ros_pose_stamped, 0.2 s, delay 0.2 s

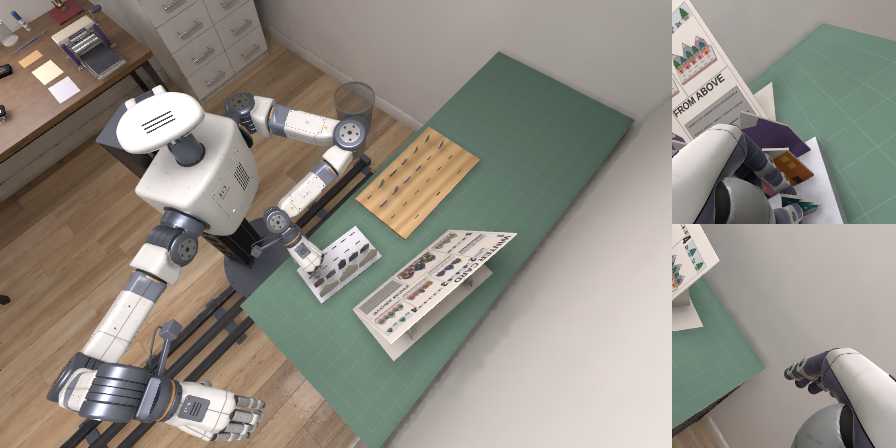R 402 -478 1164, 0 0 -100, 100 0 0, 96, tips 15 -12 123, 21 106 124, 4 106 125, -13 107 122, -28 104 102. L 393 -134 846, 16 -11 -98, -88 44 -19, 0, tips 15 -37 124, 16 -54 126, 7 -45 64, -10 -43 57, -22 -41 52. Base. Camera 629 -346 1877, -19 35 -92, 94 32 -8
right_pose: {position: {x: 0.4016, y: -0.4782, z: 1.1642}, orientation: {x: 0.707, y: 0.707, z: 0.000, w: 0.000}}
right_gripper: {position: 0.0960}
right_thumb: {thumb_x: 0.0149, thumb_y: -0.0119, thumb_z: 0.1231}
right_index: {index_x: 0.0211, index_y: 0.1056, index_z: 0.1242}
right_middle: {middle_x: 0.0039, middle_y: 0.1062, middle_z: 0.1253}
right_ring: {ring_x: -0.0126, ring_y: 0.1067, ring_z: 0.1216}
right_little: {little_x: -0.0281, little_y: 0.1044, little_z: 0.1022}
left_pose: {position: {x: 0.3933, y: -0.1341, z: 0.8457}, orientation: {x: -0.523, y: 0.847, z: -0.088, w: 0.040}}
left_gripper: {position: 0.0000}
left_thumb: {thumb_x: 0.0146, thumb_y: -0.0367, thumb_z: 0.1241}
left_index: {index_x: 0.0162, index_y: -0.0544, index_z: 0.1258}
left_middle: {middle_x: 0.0067, middle_y: -0.0447, middle_z: 0.0639}
left_ring: {ring_x: -0.0099, ring_y: -0.0427, ring_z: 0.0568}
left_little: {little_x: -0.0217, little_y: -0.0412, little_z: 0.0516}
base: {forward: 0.0000, left: 0.0000, turn_left: 0.000}

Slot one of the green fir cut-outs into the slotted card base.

right_pose: {position: {x: 0.4016, y: -0.4782, z: 1.1643}, orientation: {x: 0.707, y: 0.707, z: 0.000, w: 0.000}}
left_pose: {position: {x: 0.3937, y: -0.1338, z: 0.8491}, orientation: {x: -0.523, y: 0.847, z: -0.088, w: 0.040}}
left_gripper: {position: 0.0047}
left_thumb: {thumb_x: 0.0146, thumb_y: -0.0329, thumb_z: 0.1240}
left_index: {index_x: 0.0159, index_y: -0.0603, index_z: 0.1256}
left_middle: {middle_x: 0.0062, middle_y: -0.0441, middle_z: 0.0709}
left_ring: {ring_x: -0.0099, ring_y: -0.0411, ring_z: 0.0632}
left_little: {little_x: -0.0217, little_y: -0.0391, little_z: 0.0566}
base: {forward: -0.0001, left: -0.0001, turn_left: 0.000}
